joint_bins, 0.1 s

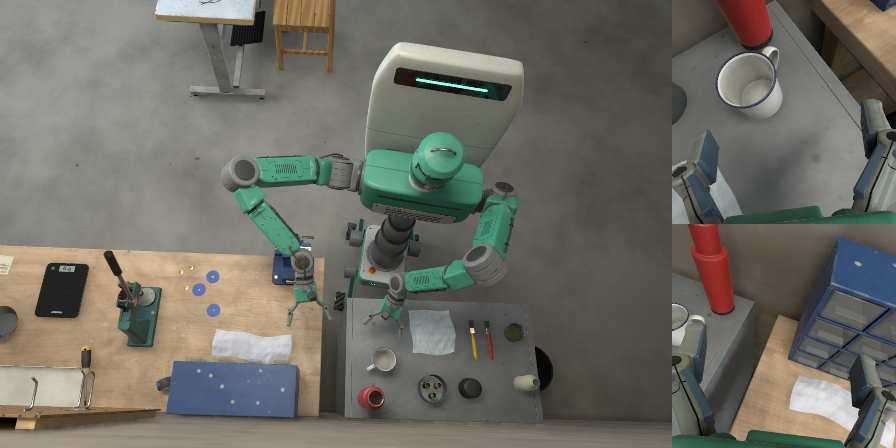R joints 145 57 28 130 -149 -33 91, 547 -299 293, 82 27 -50, 31 -95 0, 116. L joints 123 -12 42 111 49 48 135, 504 -37 128, 69 -15 -71, -21 -98 0, 116. Torso joints 434. Base. Camera 785 -237 1865, -36 -2 -93, -16 99 4

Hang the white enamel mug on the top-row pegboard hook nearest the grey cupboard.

128 128 128 128 128 128 128 255 127 129 127 126 128 127 127 255 128 128 128 128
